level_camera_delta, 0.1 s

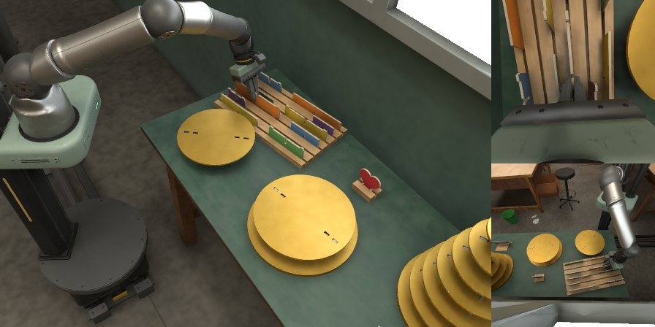R 34 993 1162, 24 94 -24, -72 0 -69, 4. Base. Camera 1054, 0 76 65, 100 0 0

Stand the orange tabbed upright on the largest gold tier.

R504465485500500500496 B500500500
